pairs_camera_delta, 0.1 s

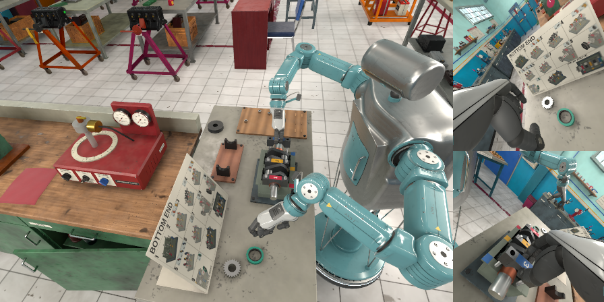R 226 -52 1127, 9 72 69, -20 69 -69, 15, tips 15 31 124, 23 62 125, 6 62 125. L 130 245 790, 8 71 70, 96 -24 13, 31, tips 16 -15 108, 16 -79 109, 6 -44 74. Base. Camera 938, -7 -71 -70

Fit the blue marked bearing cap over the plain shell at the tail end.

R: position x=+2 y=+11 z=+11 grip=-15 thumb thumb_x=+1 thumb_y=+15 thumb_z=-4 index index_x=-1 index_y=-8 index_z=-3 middle middle_x=+0 middle_y=-6 middle_z=-2 | L: position x=+0 y=+0 z=+0 grip=-1 thumb thumb_x=+0 thumb_y=+0 thumb_z=+0 index index_x=+0 index_y=+0 index_z=+0 | base forward=+0 left=+0 turn_left=+0.0
